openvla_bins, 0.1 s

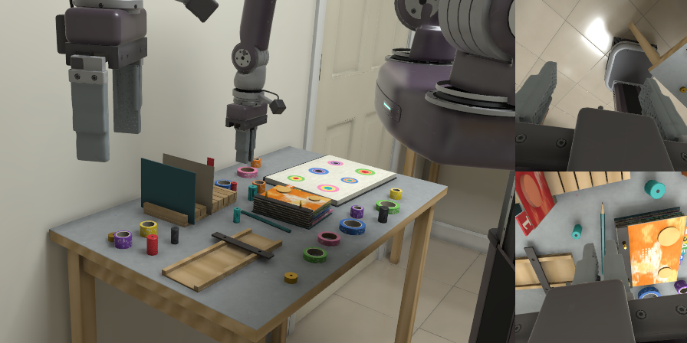R -29 -34 1263, -6 94 32, 54 -24 81, 11. L -147 -38 565, -6 95 32, 8 -32 95, 94. Base. Camera 515, 6 -95 -32

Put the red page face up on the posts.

108 121 128 128 128 128 30 128 128 128 128 128 128 255 128 128 128
